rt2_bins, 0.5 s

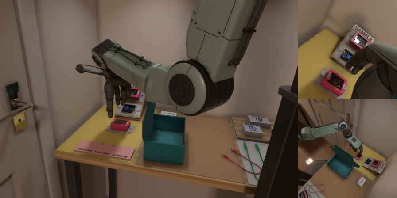R 334 -461 125, 0 -1 -100, -23 -97 1, 95, tips 19 0 149, 31 115 150, 8 113 150, -13 49 79. Base. Camera 241 318 472, -4 -93 -37, -100 3 4

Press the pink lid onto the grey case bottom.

0 132 147 139 128 128 128 34 128 128 128 128 127 128 128 128 128 128 128 128 128 128 128
